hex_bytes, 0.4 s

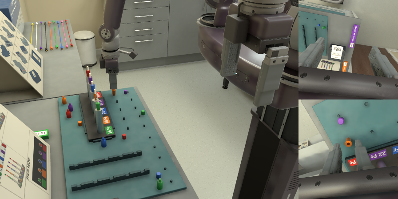R -139 580 1029, 1 100 0, 13 0 -99, 30. L 165 237 431, 0 100 -1, 30 -1 -95, 94. Base. Camera 644, 1 54 84, 100 -1 0

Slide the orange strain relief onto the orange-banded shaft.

80480582F800800800AE1800802800800800800000800800800
